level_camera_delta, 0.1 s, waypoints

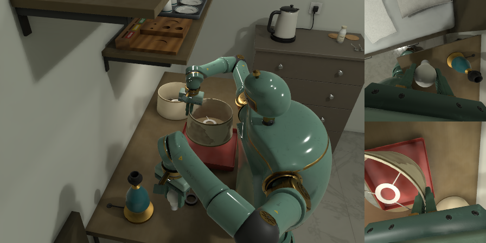R 44 879 1180, -9 100 2, -98 -9 19, 4. L -13 758 584, 0 100 0, -76 0 65, 43. Base. Camera 1083, 1 62 78, 100 -1 0

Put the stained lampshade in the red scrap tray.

R498549505500499500497 L500500500500500500493 B500500500
